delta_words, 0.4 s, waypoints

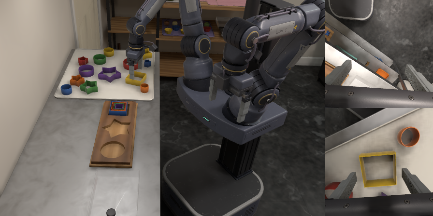R -90 775 1327, 0 100 0, -31 0 -95, 92. L 208 542 747, 0 100 0, 54 0 -84, 110. Base. Camera 833, 3 60 80, 100 -4 0

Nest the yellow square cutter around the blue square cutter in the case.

R down 26 L right 0 B500500500
